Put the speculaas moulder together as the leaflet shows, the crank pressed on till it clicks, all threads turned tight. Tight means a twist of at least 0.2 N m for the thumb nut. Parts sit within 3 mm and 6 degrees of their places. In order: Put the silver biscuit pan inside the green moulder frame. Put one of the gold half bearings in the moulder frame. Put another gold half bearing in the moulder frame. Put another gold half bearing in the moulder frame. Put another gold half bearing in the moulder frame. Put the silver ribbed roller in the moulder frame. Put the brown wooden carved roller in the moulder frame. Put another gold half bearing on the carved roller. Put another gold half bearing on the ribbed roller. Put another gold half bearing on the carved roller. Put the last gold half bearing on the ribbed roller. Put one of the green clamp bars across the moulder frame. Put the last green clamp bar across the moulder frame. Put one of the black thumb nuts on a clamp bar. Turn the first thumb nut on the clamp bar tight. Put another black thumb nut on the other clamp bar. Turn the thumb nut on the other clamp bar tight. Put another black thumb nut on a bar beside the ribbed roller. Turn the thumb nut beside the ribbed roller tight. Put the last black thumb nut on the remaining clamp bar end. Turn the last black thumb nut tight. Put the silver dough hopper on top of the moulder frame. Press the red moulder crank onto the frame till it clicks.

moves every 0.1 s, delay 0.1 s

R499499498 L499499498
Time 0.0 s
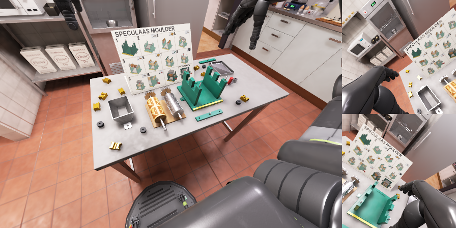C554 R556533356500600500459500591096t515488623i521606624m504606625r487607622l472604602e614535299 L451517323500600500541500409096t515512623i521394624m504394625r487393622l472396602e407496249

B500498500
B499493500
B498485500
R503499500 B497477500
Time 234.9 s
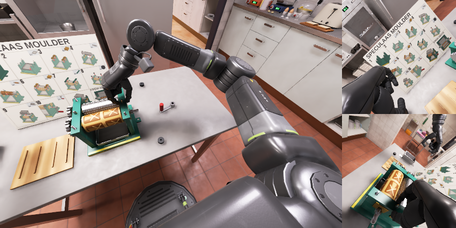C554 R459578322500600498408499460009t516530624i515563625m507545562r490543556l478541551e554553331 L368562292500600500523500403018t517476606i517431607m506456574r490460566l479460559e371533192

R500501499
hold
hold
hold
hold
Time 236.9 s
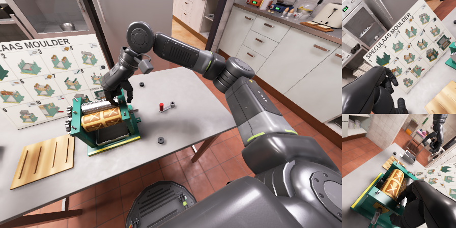C554 R458579322500600498408500460018t515524625i515570626m507544567r490541559l478541553e553553331 L368562292500600500523500403018t517476606i517431607m506456574r490460566l479460559e371533192

R501490499m500500502l501498503
R501481499m500500502r500500502l501499503
R501477500m500500502r500500502
R502480500r500500502
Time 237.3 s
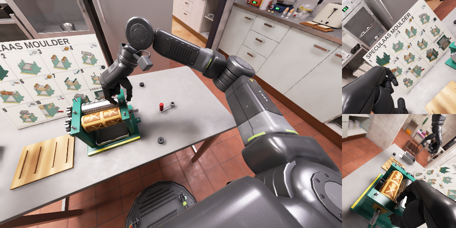C554 R458576321500600498408500460019t515524624i515570626m506544571r490540563l479538558e553551331 L368562292500600500523500403018t517476606i517431607m506456574r490460566l479460559e371533192

R502486500m500500502r500500502l500500501
hold
hold
hold
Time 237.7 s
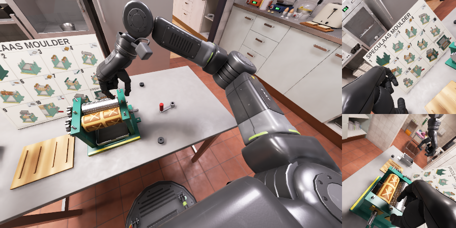C554 R458570322500600498408500460018t515524624i515570626m506543574r490540566l479539559e552549331 L368562292500600500523500403018t517476606i517431607m506456574r490460566l479460559e371533192

R502490499t500496500i500504500
R506483498500499500500t500493500i500507500
R519489496500496501500
R533503494500492501500e527505499
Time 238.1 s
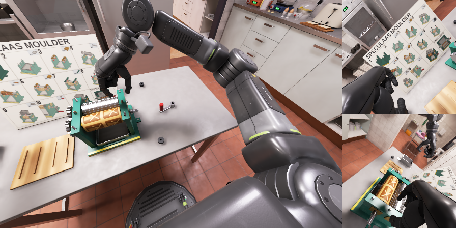C554 R460567321500600498409500459026t515519625i515575626m506543574r490540566l479539559e552547331 L368562292500600500523500403018t517476606i517431607m506456574r490460566l479460559e371533192

R543516493500490500500
R545522492500489500500
R544526490500489500500
R542528487500488500500
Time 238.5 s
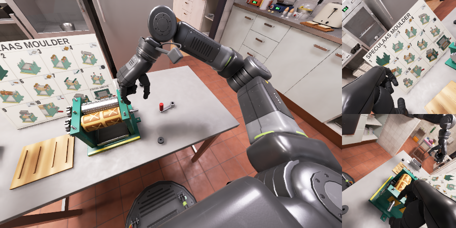C554 R476573318500600499415499447029t515517624i515577626m506543574r490540566l479539559e565552330 L368562292500600500523500403018t517476606i517431607m506456574r490460566l479460559e371532192

R538531482500487500500
R533534478500486500500
R525535473500486500500e519515491
R518535470500486499500
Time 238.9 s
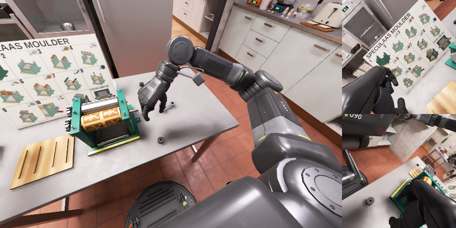C554 R490586311499600499426499432029t515517624i515577626m506543574r490540566l479539559e578560326 L367562292500600500523500403018t517476606i517431607m506456574r490460566l479460559e371533192

R512533469501486499500
R508530473501488500500
R505523482500492500500
R503517491499496500500
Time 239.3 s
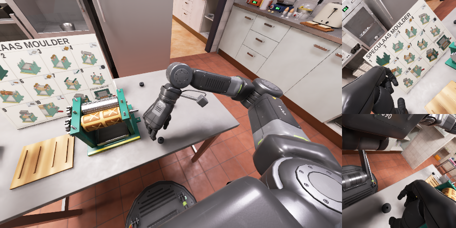C554 R494599300500600500439500420029t515517624i515577626m506543574r490540566l479539559e582566324 L367562292500600500523500403018t517476606i517431607m506456574r490460566l479460559e371532192

R502509497
hold
hold
hold
R501507500501500500500t500504500i500497500
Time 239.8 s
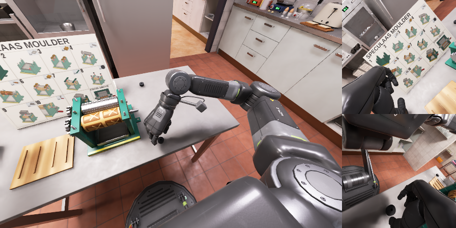C554 R495603299500600499441500419029t515517624i515577626m506543574r490540566l479539559e582568323 L367562292500600500523500403018t517476606i517431607m506456574r490460566l479460559e371532192

R501515501t500509499i500491499m500500499r500500499l500501499
R501519501t500504499i500496499m499500500r500499500l500501500
R501516500t500499500i499500500m500500501r500500501
R501509499i500503500m500500501r500500501
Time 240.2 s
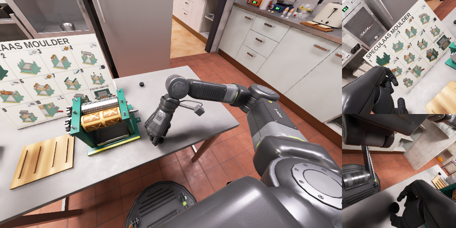C554 R495609299500600500441500419020t515523624i515571625m506543574r490540566l478539559e582570323 L367562292500600500523500403018t517476606i517431607m506456574r490460566l479460559e371532192

R501503499
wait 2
Rt500505500i500496500
hold
Rt500505500
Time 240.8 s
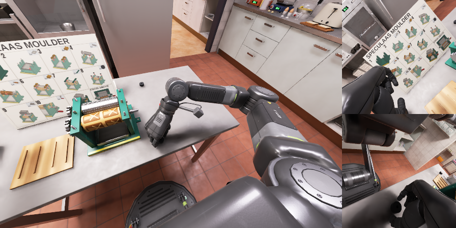C554 R495611299500600500441500419023t515521624i515573625m506543574r490540566l478540559e582572322 L367562292500600500523500403018t517476606i517431607m506456574r490460566l479460559e371532192

Rt500504500i500496500
Rt500504500
Rt500504500i500496500
Rt499504500i499496500
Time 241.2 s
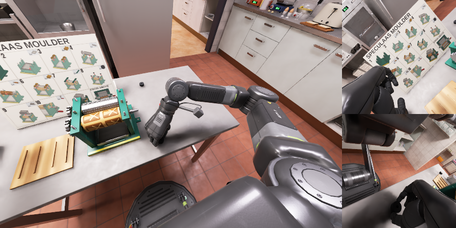C554 R495611299500600500441500419014t515527624i516568625m506543574r490540566l478540559e582572322 L367562292500600500523500403018t517476606i517431607m506456574r490460566l479460559e371532192

Rt499499500i499499500
Rt500504499i500496499m500500499r500500499
Rt501510497i501491497m500500497r500500497l501500498
Rt502515496i502487496
Rm500500497r500500497l501500497
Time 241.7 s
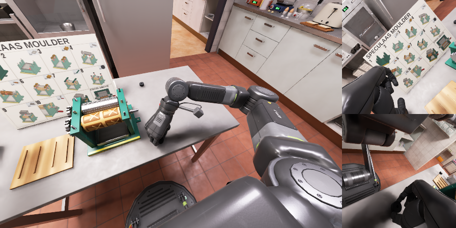C554 R495611299500600500441500419011t515529624i515566625m506543573r490540565l479540559e582572322 L367562292500600500523500403018t517476606i517431607m506456574r490460566l479460559e371532192

Ri502488497m500500497r500500497
Rm500500497r500500497l500500498
Rm500500497r500500497l500500498
hold
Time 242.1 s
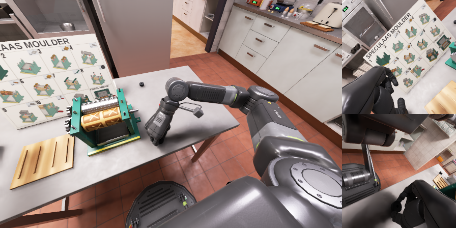C554 R495611299500600500441500419010t515530624i515566625m506544568r490540561l479540555e582572322 L367562292500600500523500403018t517476606i517431607m506456574r490460566l479460559e371532192

Rm500500497r500501497l500501498
R501497500
R501488500500501500500m500500497r500501498l500501498
R501477500
R499465500500501501500m500501498r500501498l500501498e496483505
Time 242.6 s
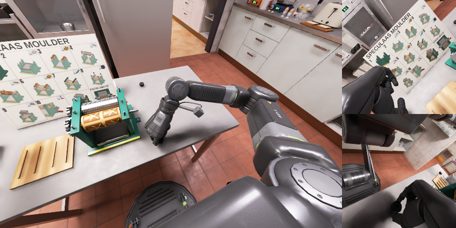C554 R495609299500600500441500419010t515530624i515566625m506544565r490541558l479541553e582571322 L367562292500600500523500403018t517476606i517431607m506456574r490460566l479460559e371532192

R495456500500501501500e492478508
R489450502500503500500
R482452505500505499500m500501499r499502499
R473455507500507500500
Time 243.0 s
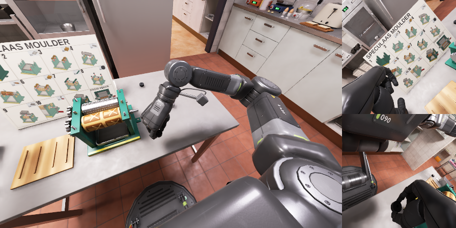C554 R492593300500600500439500421011t515530624i515566625m506545563r490542556l478542551e579563326 L367562292500600500523500403018t517476606i517431607m506456574r490460566l479460559e370533192

R467460509500509500500
R461464510500510500500
R459470511500511500500
R460474510500510501500e465480505
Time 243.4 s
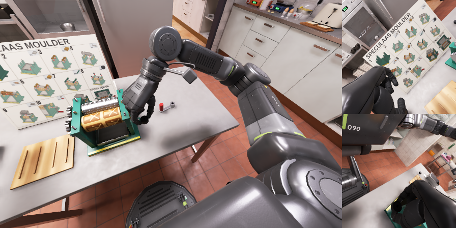C554 R479577304501600500430501428011t515530624i515566625m506545563r490543556l478542551e565555330 L367562292500600500523500403018t517476606i517431607m506456574r490460566l479460559e371533192

R465479509500509501500
R477491506
R489504503501503500500
R497507501
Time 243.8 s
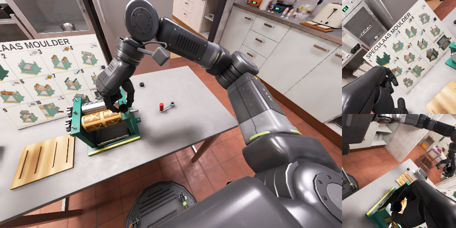C554 R465569307500600500422500437011t515530624i515566625m506545563r490543556l478542551e553549331 L368562292500600500523500403018t517476606i517431607m506456574r490460566l479460559e371533192

hold
R501499499500500501500
hold
hold
R503500501
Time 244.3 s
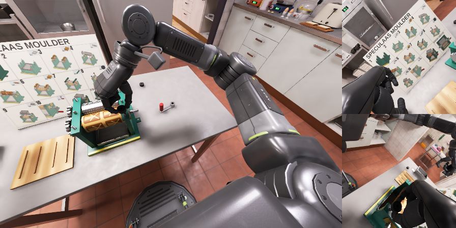C554 R464571307500600500422500438011t515530624i515566625m506545563r490543556l478542551e553550331 L368562292500600500523500403018t517476606i517431607m506456574r490460566l479460559e371533192

R504501502499500501500
hold
hold
hold
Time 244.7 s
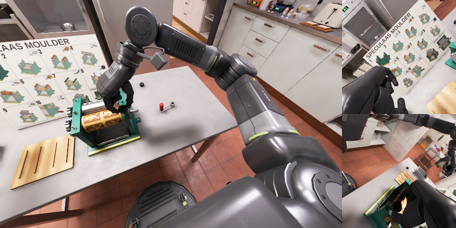C554 R464571308499600499422499438011t515530624i515566625m506545563r490543556l478542551e554551331 L368562292500600500523500403018t517476606i517431607m506456574r490460566l479460559e371533192

hold
R502501499
R502502499
R502502499
R501502499500500499500
R501503499
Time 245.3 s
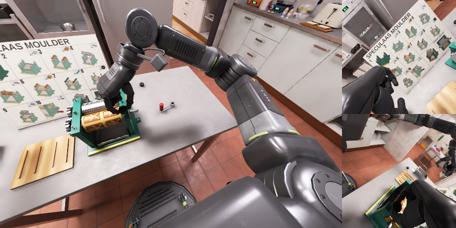C554 R465572308499600499422499438011t515530624i515566625m506545563r490543556l478542551e554551331 L368562292500600500523500403018t517476606i517431607m506456574r490460566l479460559e371533192

R501503499
R501504499
R502504499
R502504499
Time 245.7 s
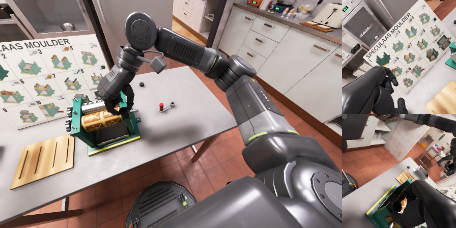C554 R465574308500600499422500438011t515530624i515566625m506545563r490543556l478542551e554552331 L368562292500600500523500403018t517476606i517431607m506456574r490460566l479460559e371533192

R501503500
R501502500
R501499499
hold
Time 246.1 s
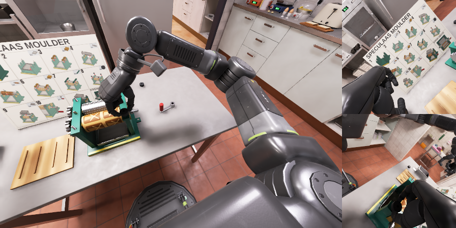C554 R465575308500600499422500438011t515530624i515566625m506545562r490543556l478542551e554553331 L368562292500600500523500403018t517476606i517431607m506456574r490460566l479460559e371533192

hold
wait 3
R502499499500517500500
R502499499500535500500
R502499499500545501500
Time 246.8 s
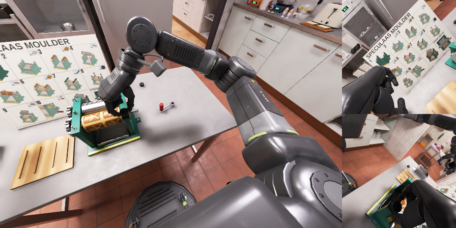C554 R465575307501600499418500443011t515530624i516565625m506545562r490543556l478542551e555552331 L368562292500600500523500403018t517476606i517431607m506456574r490460566l479460559e371533192

R501500499500544501500
R501500499500545500500
R501499499500542500500
R501499499500528501500
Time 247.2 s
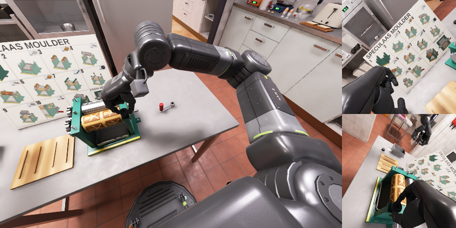C554 R465575307500600499400500502011t514530624i516566625m506545562r490543556l478542551e561547331 L367562292500600500523500403018t517476606i517431607m506456574r490460566l479460559e370533192

hold
hold
R500499500
hold
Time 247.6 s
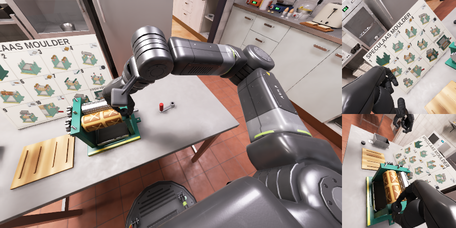C554 R465575307499600499403499526011t514530624i516565625m506545562r490543556l478542551e561544331 L367562292500600500523500403018t517476606i517431607m506456574r490460566l479460559e371533192

Rt502507498i501494498
Rt500501500i500501500
Rt500499500
Rt500499500i500502500
Rt500499500i500503500
Rt500498500i500503500
Ri500501500
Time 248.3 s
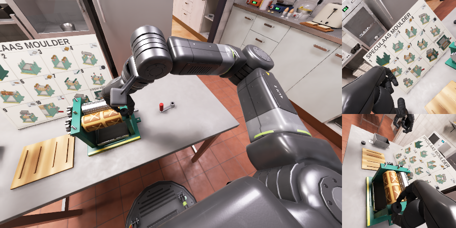C554 R464575307499600499403499526016t513526624i516568625m506545562r490543556l478542551e560544331 L367562292500600500523500403018t517476606i517431607m506456574r490460566l479460559e371533192

hold
Rt501498500i500501500m500499503r500498502l500499502
Rm500498507r500499504l500499503
Rt501498500m500498507r500498507l501497504
Rt501499500m500499507l501499505
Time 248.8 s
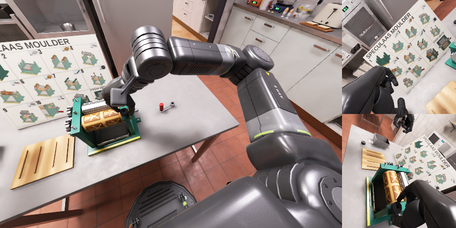C554 R464575307499600499403499526018t514524624i516570625m506544567r490542559l478541553e560544331 L368562292500600500523500403018t517476606i517431607m506456574r490460566l479460559e371533192

R503499495500499500500m500500505r500500504
R505499487501496499500i499501500m500500502r500500502l500500503
R509499493501493499500m500501502r500500502
R513499512501492500500r500500502l500500502e518501497
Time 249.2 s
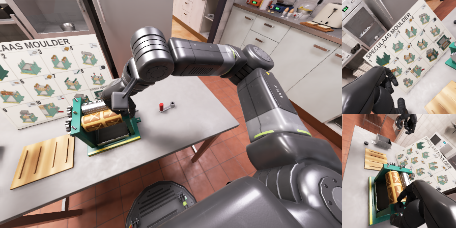C554 R466575305500600500403500523019t515523624i515571625m506543573r490541564l478539558e560544331 L368562292500600500523500403018t517476606i517431607m506456574r490460566l479460559e371533192

R506500524500492500500r500500502
R488500520500492500500i500496500
R478500500499492500500i500496500
R480499478500492500500i500499500
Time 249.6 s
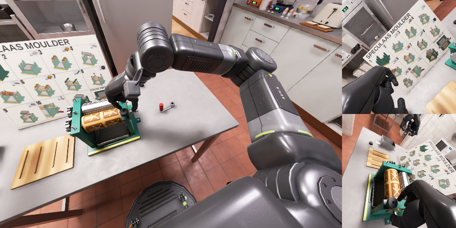C554 R464575311500600500401500511020t515523624i515572625m506544574r490541566l478539559e563545330 L367562292500600500523500403018t517476606i517431607m506456574r490460566l479460559e370532192

R499499472500492500500
R519498479500492501500
R526499501500492501500t506509499
R519500523500492501500t502503500
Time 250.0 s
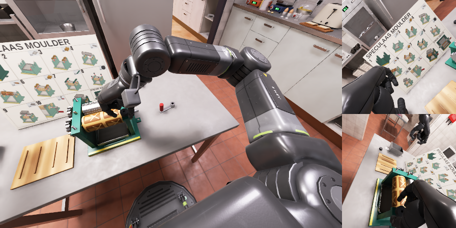C554 R465575304500600500400500500021t514522624i515571625m506544574r490541566l478540559e560545331 L368563292500600500523500403018t517476606i517431607m506456574r490460566l479460559e371533192

R501500528500492500500
R482500518500493499500t499499500i500494499
R477499495500492500500i500495500
R486499474500492500500e480496502
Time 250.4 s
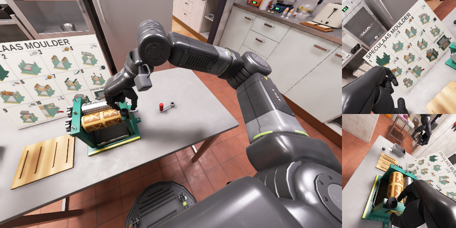C554 R463576311500600500401500489020t515523624i515571625m506544574r490541566l478540559e562548330 L367563292500600500523500403018t517476606i517431607m506456574r490460566l479460559e370532192

R506499472500492500500
R524499484500492500500t506505500i500500499
R525499506500492501500t506508500i500500499
R513499526500492501500t502503500
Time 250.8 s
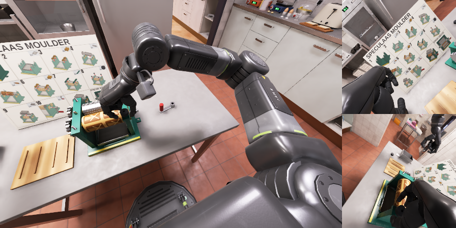C554 R466576304500600500403500477020t515522624i515570625m506544574r490541566l478540559e560548331 L368563292500600500523500403018t517476606i517431607m506456574r490460566l479460559e371533192

R494499526499492500500t500501500i500500501
R478500514500493499500t499499500
R478500490500492500500i500494500
R492499472501492500500i500498500
